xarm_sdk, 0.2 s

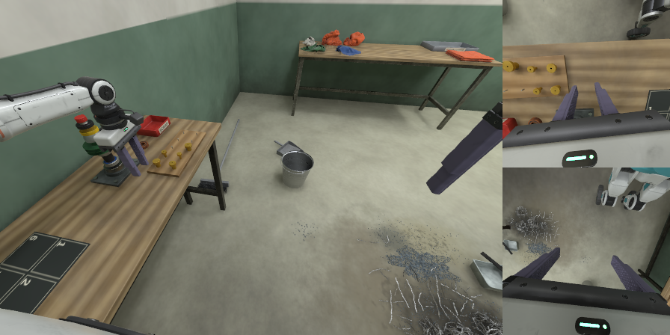R 399 -301 326, 0 0 -100, 0 100 0, 128. L 519 482 107, 0 0 -100, -99 -12 0, 42. Base. Camera 151 17 549, 70 15 -70, 21 -98 0
right.set_servo_cartesian([399.5, -301.3, 325.5, 179.8, 0.0, 179.9])
right.set_gripper_position(850)
left.set_servo_cartesian([519.2, 482.4, 106.7, 179.8, 0.0, -83.2])
left.set_gripper_position(282)
base.move(0.0, 0.0, 0.0)

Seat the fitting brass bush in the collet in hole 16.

right.set_servo_cartesian([398.6, -301.1, 325.9, 179.9, 0.1, 180.0])
left.set_servo_cartesian([518.6, 482.7, 107.1, 180.0, -0.1, -83.1])
base.move(37.7, -0.7, -2.1)
